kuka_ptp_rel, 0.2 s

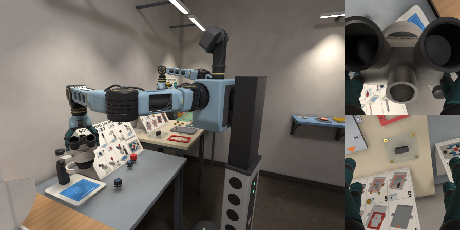R joints 109 27 -98 68 105 -97 -49, 564 -158 377, 0 0 -100, 0 100 0, 112, tips 19 -66 131, 19 66 131, -19 66 131, -19 -66 131. L joints 96 86 -93 92 -89 91 72, 429 505 265, 1 -1 -100, 41 91 0, 97, tips 18 56 131, 19 -57 132, -19 -57 132, -19 57 132. Torso joints 724. Base. Camera -309 814 559, 61 -76 -22, -78 -62 1

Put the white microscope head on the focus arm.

R: PTP_REL {A1 0.06, A2 0.04, A3 0.01, A4 0.07, A5 0.03, A6 -0.03, A7 0.04}
L: PTP_REL {A1 4.12, A2 -5.39, A3 -4.53, A4 -7.01, A5 1.10, A6 -0.26, A7 10.61}
L: GRIP(82.2)
